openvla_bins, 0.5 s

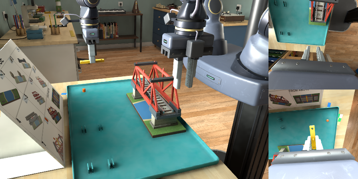R -164 -119 870, -1 91 42, -30 -41 86, 15. L 122 -17 559, -1 91 42, 96 -11 27, 22. Base. Camera 444, 1 -91 -42

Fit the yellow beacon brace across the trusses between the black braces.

216 129 92 128 128 128 0 128 128 128 128 128 128 52 128 128 128
